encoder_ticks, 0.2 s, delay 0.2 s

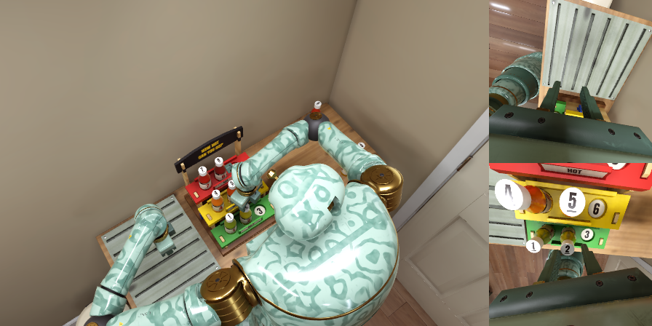R joints 77 13 -87 115 113 -119 122, 325 4 964, 0 0 -100, 33 -95 0, 40. L joints 57 70 -58 132 116 -115 5, 343 300 984, -1 -1 -100, 100 0 -1, 39. Torso joints 368. Base. Camera -114 298 2168, 41 -27 -87, -56 -83 -1
2926,2198,1055,3359,3333,698,3434,40,2694,2849,1385,3545,3370,736,2109,39,368,0,0,2048

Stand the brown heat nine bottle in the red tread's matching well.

2956,2391,1071,3510,3375,708,3505,43,2693,2850,1385,3545,3370,737,2109,39,368,0,0,2048
